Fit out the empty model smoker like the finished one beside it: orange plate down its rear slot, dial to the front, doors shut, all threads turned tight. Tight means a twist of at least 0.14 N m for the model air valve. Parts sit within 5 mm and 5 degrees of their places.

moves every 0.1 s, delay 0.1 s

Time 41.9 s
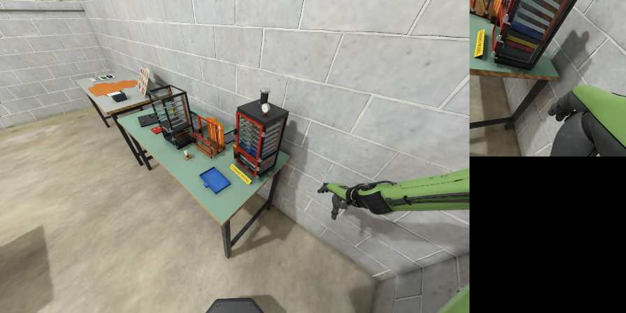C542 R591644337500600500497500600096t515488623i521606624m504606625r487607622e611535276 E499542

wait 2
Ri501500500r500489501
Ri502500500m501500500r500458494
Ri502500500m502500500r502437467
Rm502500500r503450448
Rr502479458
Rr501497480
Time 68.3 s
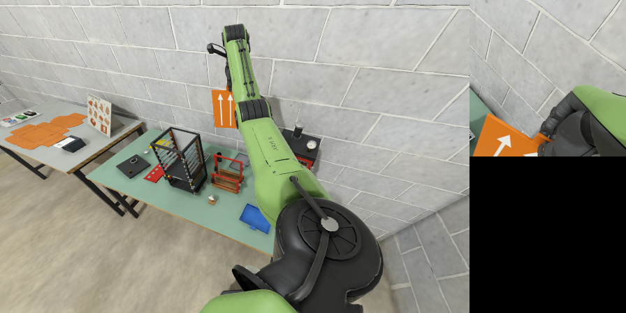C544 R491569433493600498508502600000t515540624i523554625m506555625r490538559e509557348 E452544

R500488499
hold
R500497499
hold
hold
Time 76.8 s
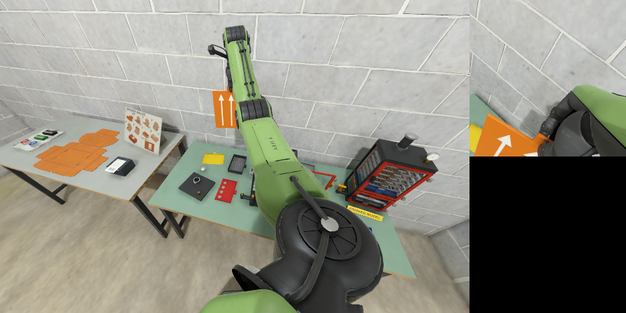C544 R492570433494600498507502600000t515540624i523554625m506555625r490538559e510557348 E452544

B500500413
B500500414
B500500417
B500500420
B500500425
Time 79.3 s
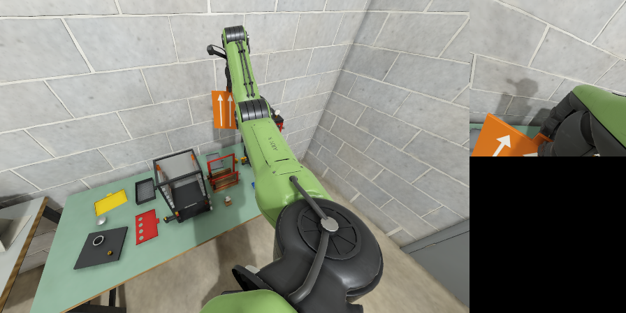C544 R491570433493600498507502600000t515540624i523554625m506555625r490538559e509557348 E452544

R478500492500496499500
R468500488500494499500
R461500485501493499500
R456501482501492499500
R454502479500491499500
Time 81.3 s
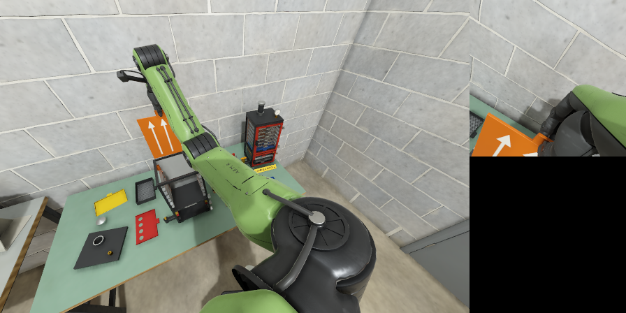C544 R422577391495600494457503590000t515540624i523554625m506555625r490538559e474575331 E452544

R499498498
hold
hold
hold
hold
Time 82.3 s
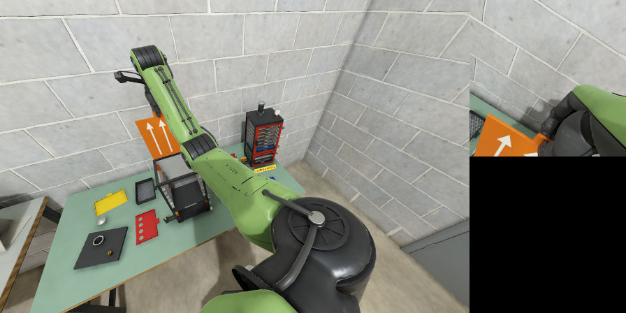C544 R421577390495600494456503590000t515540624i523554625m506555625r490538559e473575330 E452544

hold
hold
R501499499
R501501499
R500503500
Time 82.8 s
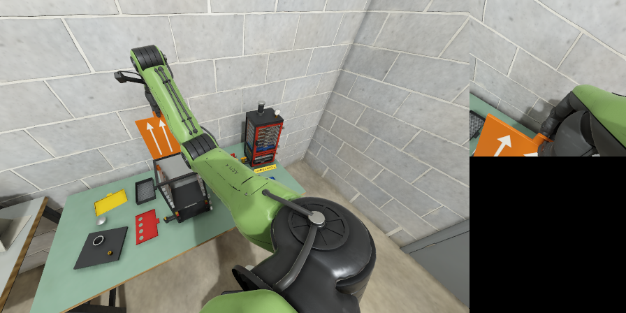C544 R421577390495600494456503590000t515540624i523554625m506555625r490538559e473575330 E452544

R500504500
R500504500500501500500
R500504500
R500504500
R500504500
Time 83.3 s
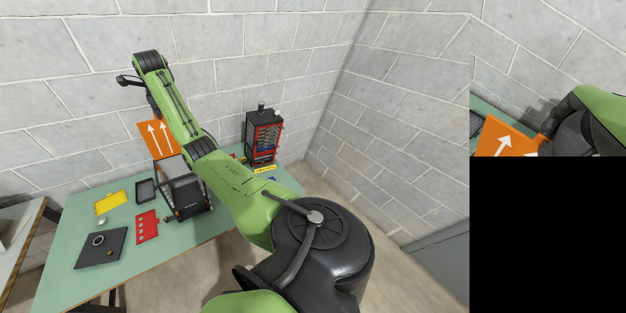C544 R421580390495600494457503590000t515540624i523554625m506555625r490538559e473577330 E452544

R500504500
R500504500
R500505499
R500504499
R500504499
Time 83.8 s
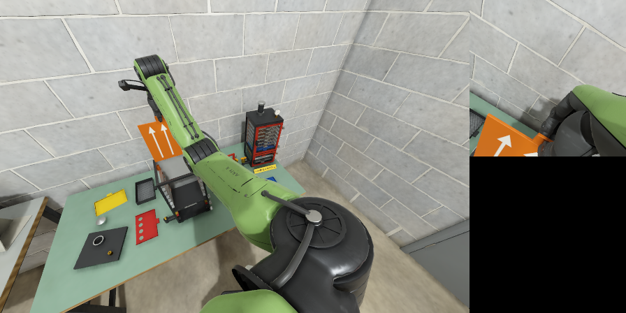C544 R421583390495600494457503590000t515540624i523554625m506555625r490538559e474579330 E452544

R500504499
R500505499
R500505499
R500504499
R501504499
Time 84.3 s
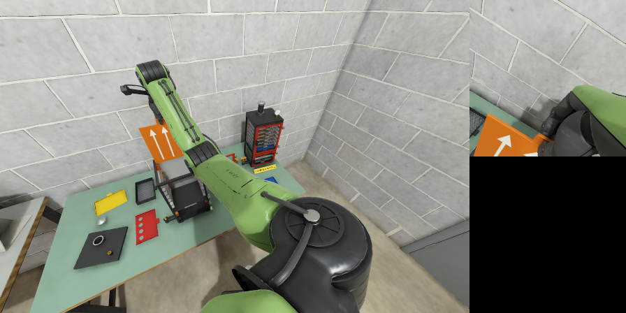C544 R421586390495600494457503590000t515540624i523554625m506555625r490538559e474581329 E452544

R501504499
R500504499
R500504499500500500500
R500505499
R500505499
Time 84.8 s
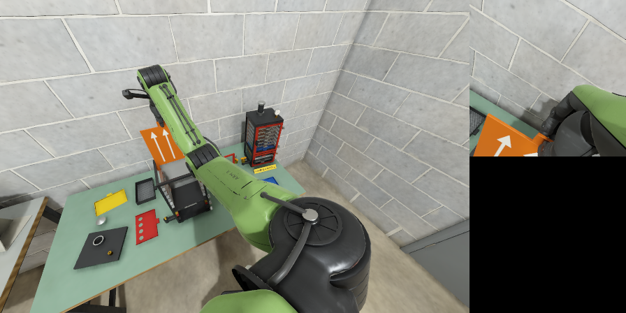C544 R420589390495600494457503590000t515540624i523554625m506555625r490538559e475583329 E452544

R500504499
R500503499
R500504499
R500504499
R500503499
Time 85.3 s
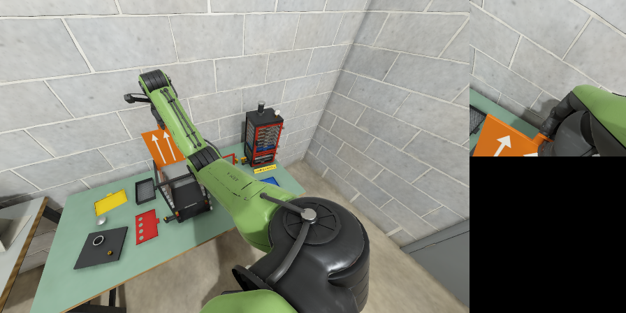C544 R420592390495600494457503590000t515540624i523554625m506555625r490538559e475585328 E452544

hold
R501499499
hold
hold
hold
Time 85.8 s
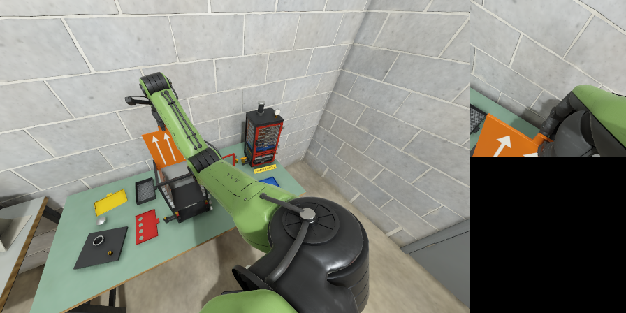C544 R420594390495600494457503590000t515540624i523554625m506555625r490538559e476586328 E452544

R501508498501500500500
R501519497
R502529495501500500500
R502530496502501501500
R502532496
R502532497
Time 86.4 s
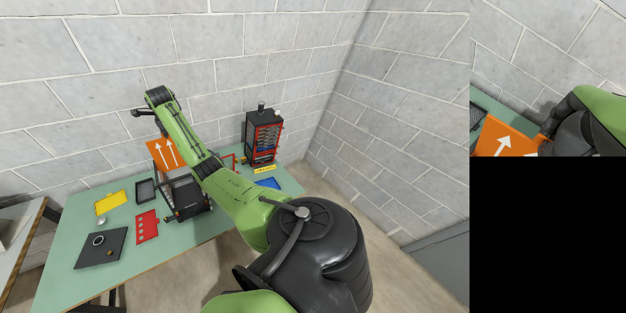C544 R421604389495600496457502591000t515540624i523554625m506555625r490538559e478595325 E452544

R501532498
R500532499
R500532499
R500532499
R500531499
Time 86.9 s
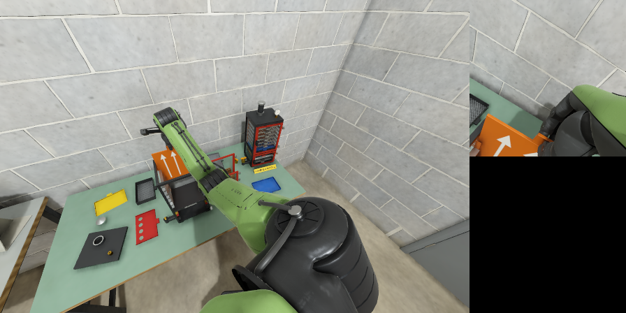C544 R421622389495600496458501591000t515540624i523554625m506555625r490538559e482604321 E452544

R500529499
R501524499
R500517499
R500513499
R500511499
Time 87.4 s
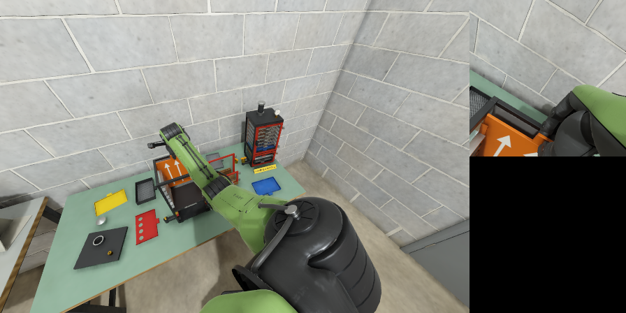C544 R422636389494600496458501591000t515540624i523554625m506555625r490538559e485608318 E452544

R501514499500500500500m500496498
R501519500
hold
R500519499
hold
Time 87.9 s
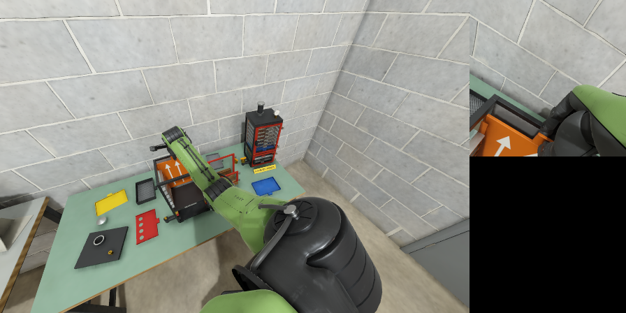C543 R421637391492600500457497590000t515540624i523554625m506554624r490538559e485610319 E452544

Rm500498499
R500519499t502514494i499493497
Rt501505499i500497499m500499500
Rt500499500i500501500m500501500
R499519499t500498500i500502500m500503500
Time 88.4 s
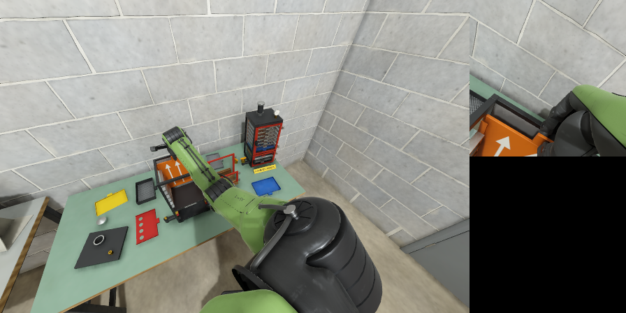C543 R421637391492600500457496590000t515538625i524554625m507554623r490538559e486610319 E452544

Rt500498499i500504500m500505501
Rt500497499i500505500m500507502
Rt500495500i500505500m500511504r500501503
Rm500514505r500501504
Rm500515506r500502506
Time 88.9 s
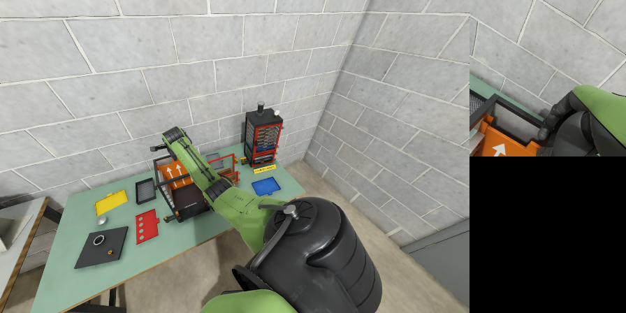C543 R421637390492600500457496590008t515534624i523559625m506554621r490538560e485610319 E452544

Ri500502501m500516507
Rm500517507r500501503
Rm500518507
Rm500519507
Rm499520507
Rm499521507
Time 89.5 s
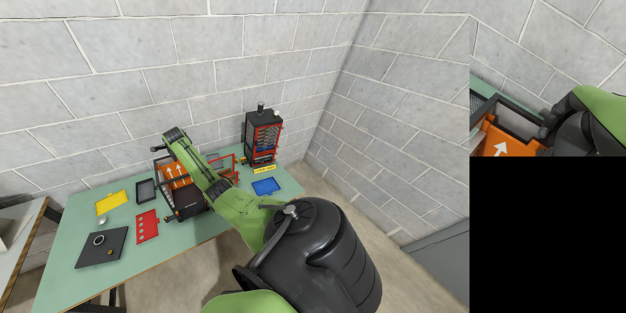C543 R421637390492600500457496590012t515532624i523562626m506557623r490540566e485610320 E452544

Rm499522506
R499518503m500522506
R499512503m500523506
R498504504m500523506
R498494504m500523505
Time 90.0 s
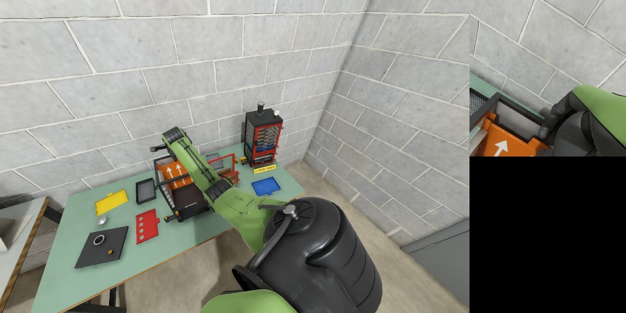C543 R422637390493600499457497590014t515532624i523562626m506561625r490540566e486611319 E452544

R497485505
R498483503
R497481502m501514502
R499490499m501490498
Rm500481496
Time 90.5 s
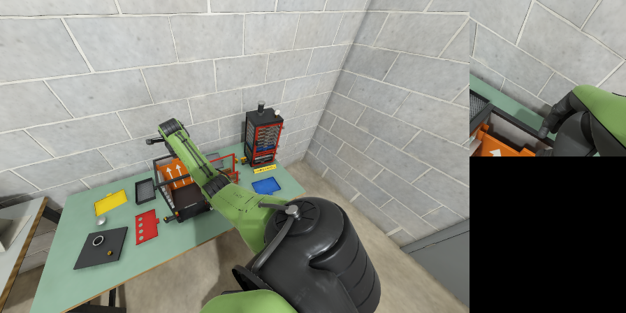C544 R422629389494600497458500591025t515532624i523562626m506582629r490540566e484607319 E452544

Rm500483496
Rm500491498
R500501500
R500501499500500500500
Rt500499500i500502500m500499499
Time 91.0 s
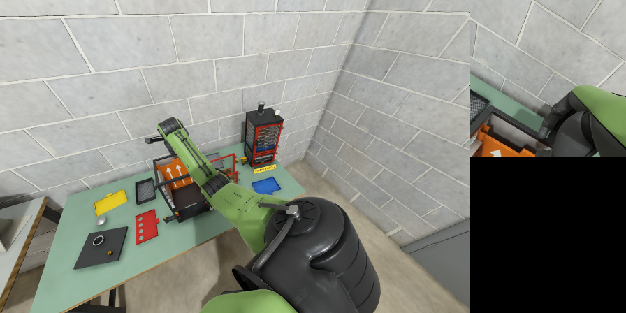C544 R422629389494600497458500591015t515532624i523562626m507562626r490540566e484607320 E452544

Rt500490502i500513502m499492494
Rt500474502i498529502m498482476
Rt500465500i495534499m499483461
Rt500467497i495530496m500492461
Rt500479496i494517496m501499478
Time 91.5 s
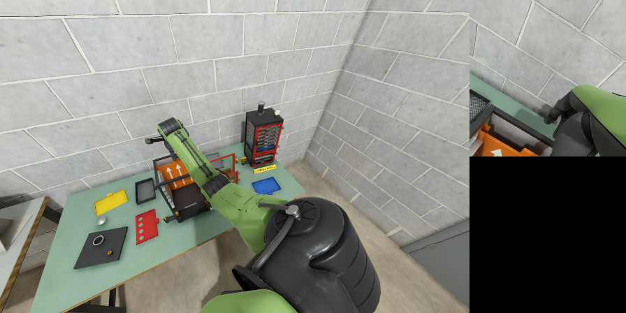C544 R422629389494600497458500591051t515503626i520594627m505542592r490540566e484607319 E452544

Rm501500491
Rm501501495
hold
hold
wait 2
R501486502t500509501i499496501
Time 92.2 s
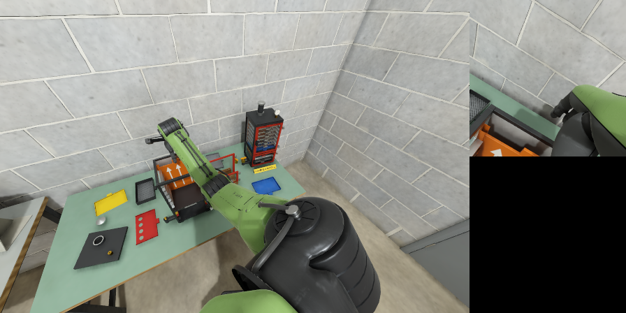C544 R422629389494600497458500591072t515488623i515605624m507544574r490540566e484607319 E452544

R502472504500501500500t500516501i499488501
R507456509502503500500t500516498i500488501
R515454516503504501500t500513492i500491498
R527473530508506501500t501513484i500491489
R536501542512507502500t501509486i501488482
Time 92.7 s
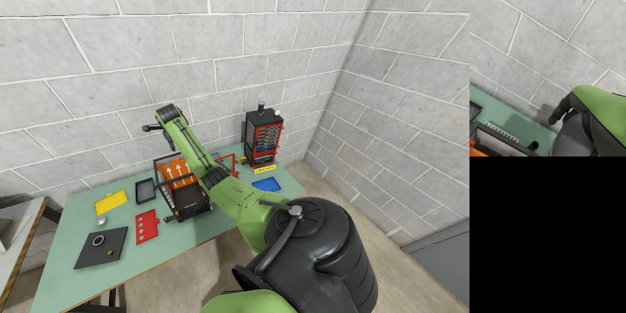C544 R425614393493600500461498592046t515507621i515590625m507544574r490540566e484601324 E452544

R543518549515507502500t501511490i501490485
R546519549516507503500t500504496i501490492
R549516546518506502500t500503499i500496499
R552511543519504501500t500503500i500495500
R555506540520502500500t500503499i500498499
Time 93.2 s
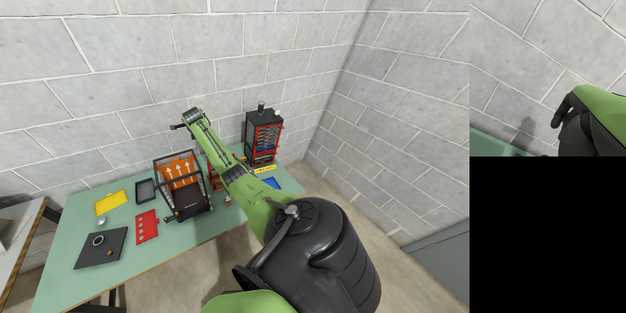C544 R445619416491596525472473592025t516519606i516574608m507544574r490540566e501605329 E452544

R557502538521501500500t500501500i500498500
R559497535523498499500i500497499
R560490531524496499500t500504499i501494498m500500497r500501498
R560482524525492497500t500501500i500499500m500499500r500501500
R557476517525488496500i500502501m500500501r500500501
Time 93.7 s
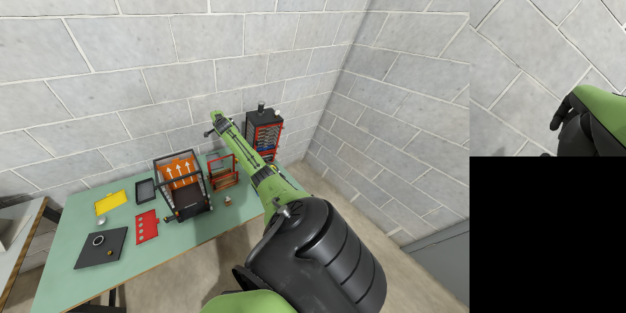C544 R474618437491580559471441575019t516522606i517569607m507544574r490540565e527608330 E452544

R550471509525484494500
R541469501523480494500
R531468491520477492500
R522468482517474491500
R514470472514470490500
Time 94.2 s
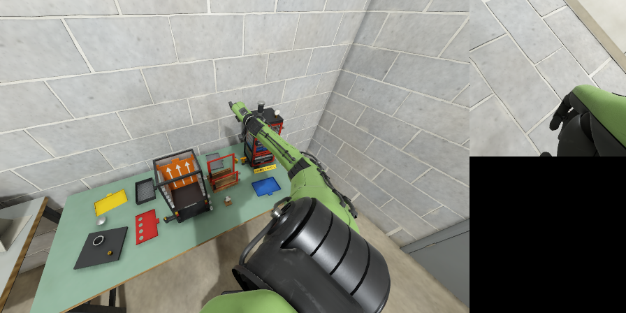C544 R497603441475552582448422534020t516523606i517571608m507544574r490540566e556596330 E452544

R508474464511468489500
R504479458507466488500
R502482453504465487500
R501486449500465486500
R501489446497465485500
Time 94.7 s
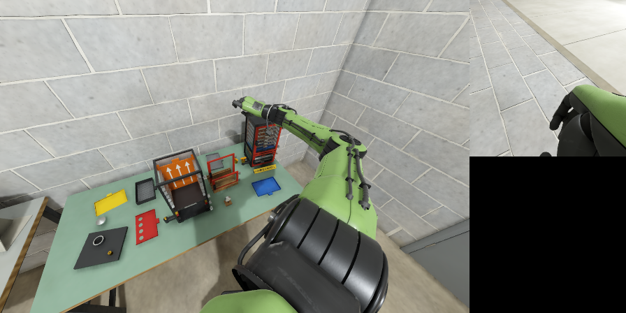C544 R500590422442547567428433485020t516523606i517571608m507544575r490540566e572573330 E452544

R503491444494465485500
R505491444492466485500
R508492446490468484500
R509492451490471485500
R508493461491477488500
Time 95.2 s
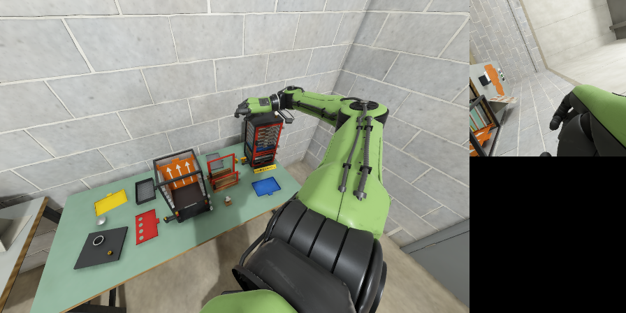C544 R502587394431569521432448448020t516523606i517571608m507544575r490540566e572550333 E452544

R506494473493484491500
R504497485496491495500
hold
hold
hold
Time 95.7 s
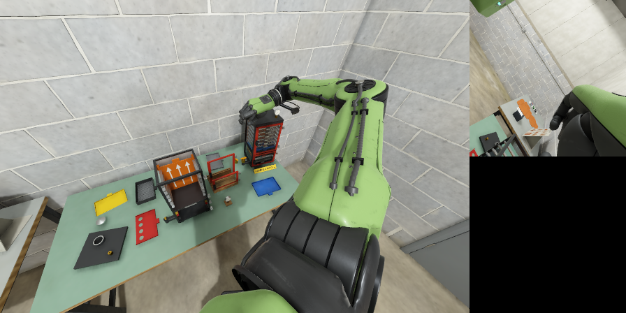C544 R505585381439579497440451437020t516523606i517571608m507544575r490540566e568542335 E452544

hold
B500500494
B500500483
B500500469
R502499500 B500500457
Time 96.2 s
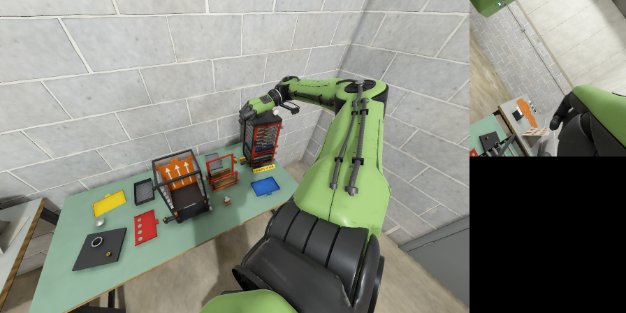C544 R506585381439579497440451437020t516523606i517571608m507544575r490540566e568542334 E452544

R503499500 B500500446
B500500436
R501500499 B500500429
B500500423
R501500499 B500500420
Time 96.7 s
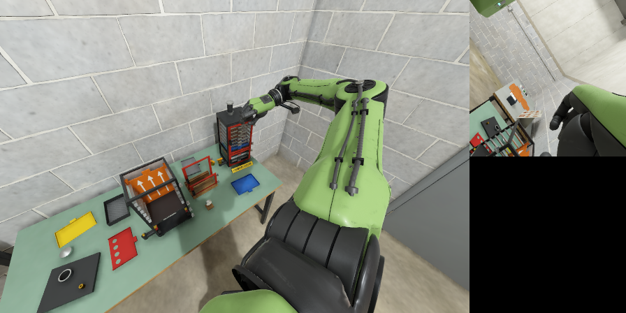C544 R506585381438579497440451437020t516523606i517571608m507544575r490540566e568542334 E452544

B500500418
B500500418
B500500421
B500500425
B500500432
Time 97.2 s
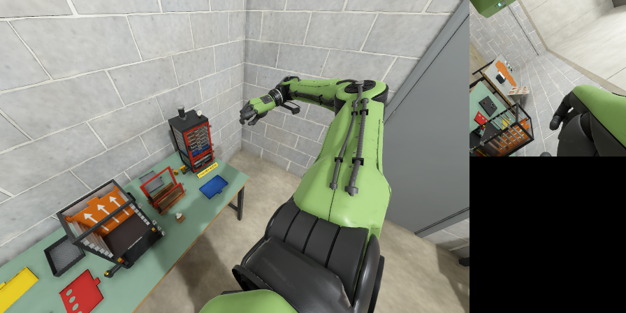C544 R506585381438579497440451437020t516523606i517571608m507544575r490540566e568542334 E452544

B500500440
B500500451
R498500500 B500500462
B500500474
R497500499 B500500487
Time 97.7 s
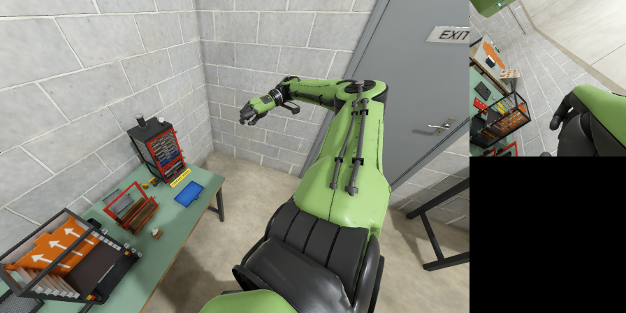C544 R506585381438579497440451437020t516523606i517571608m507544575r490540566e567542335 E452544

R497499499
hold
hold
hold
hold
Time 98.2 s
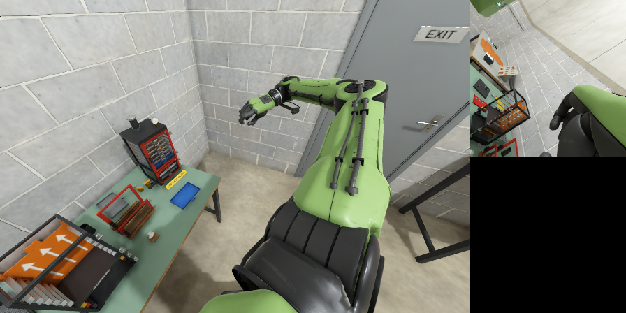C544 R505585381438579497440451437020t516523606i517571608m507544575r490540566e568542334 E452544

hold
B504500500
B512500501
B523500501
B534500502
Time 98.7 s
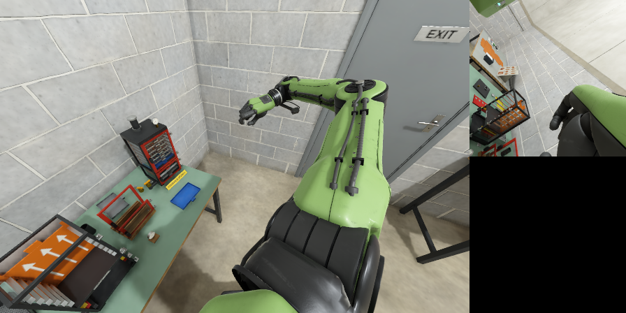C544 R505584381438579498440451437020t516523606i517571608m507544575r490540566e567542335 E452544

B545500503
B554500504
B561500504
B566500504
B570500505
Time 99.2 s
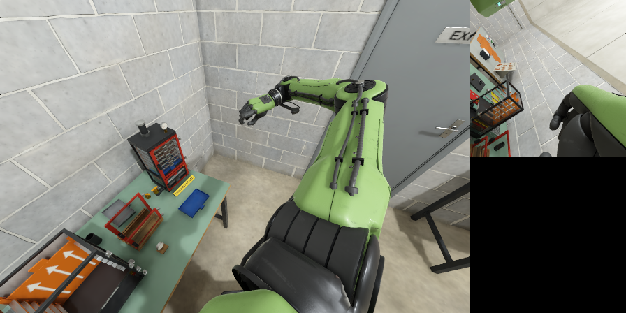C544 R505585381438579497440451437020t516523606i517571608m507544575r490540566e568542335 E452544

B571500505
B571500505
B569500504
B565500504
B559500504
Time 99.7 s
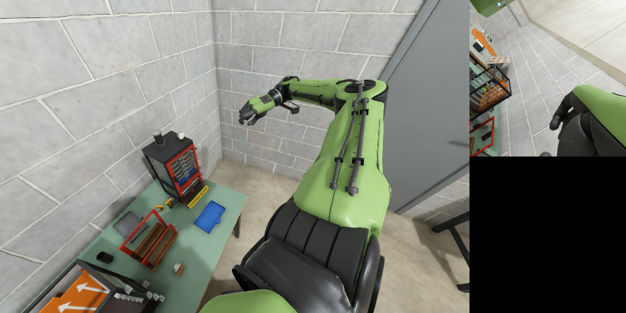C544 R506585381438579497440451437020t516523606i517571608m507544575r490540566e568542334 E452544

B551500504
B542500503
B531500502
B521500502
hold
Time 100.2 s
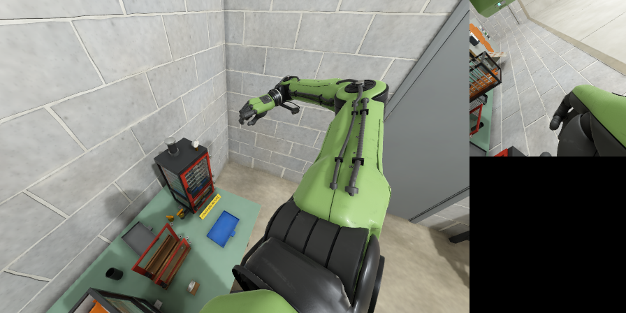C544 R506585381439579497440451437020t516523606i517571608m507544575r490540566e569542334 E452544

hold
hold
hold
hold
hold
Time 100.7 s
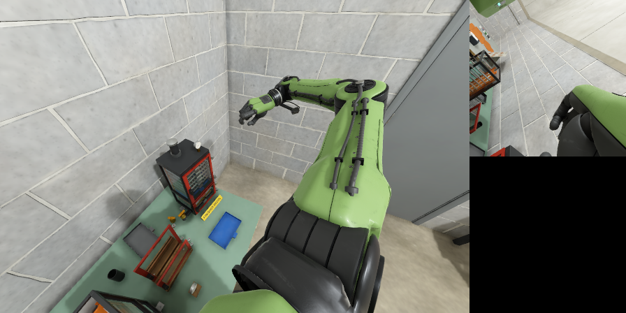C544 R505584381438579497440451437020t516523606i517571608m507544575r490540566e567542335 E452544

hold
hold
hold
B500500502
B500500508
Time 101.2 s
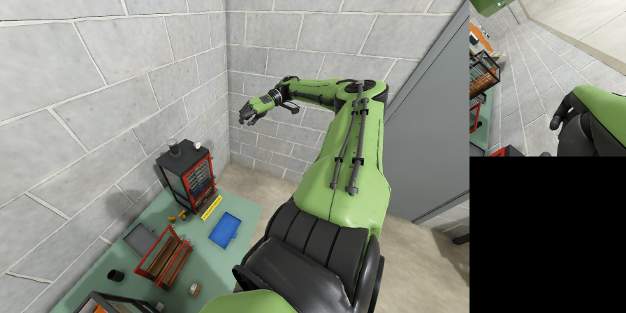C544 R505585381438579497440451437020t516523606i517571608m507544575r490540566e568542335 E452544

B500500517
B500500528
R498500499 B500500538
B500500547
B500500555
